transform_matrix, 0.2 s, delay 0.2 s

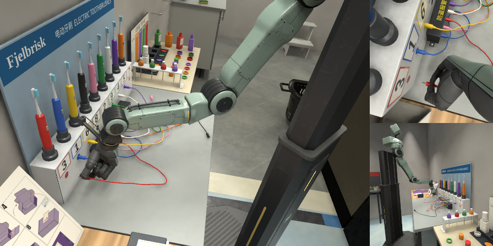R 318 600 94, -12 73 -68, 38 -60 -71, 0, tips 23 41 129, 25 67 131, 8 54 75, -13 52 68. Base. Camera -314 815 844, 55 -58 -60, -66 -75 11
matrix: 0.920 0.376 -0.115 0.318 0.336 -0.601 0.725 0.600 0.203 -0.706 -0.679 0.094; gripper: 0.000; thumb: 0.023 0.041 0.129; index: 0.025 0.067 0.131; middle: 0.008 0.054 0.075; ring: -0.013 0.052 0.068
base: 0.000 0.000 0.000

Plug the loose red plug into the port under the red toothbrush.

matrix: 0.930 0.362 -0.070 0.338 0.295 -0.618 0.729 0.622 0.221 -0.698 -0.681 0.094; thumb: 0.024 0.047 0.126; index: 0.025 0.062 0.129; middle: 0.008 0.054 0.076
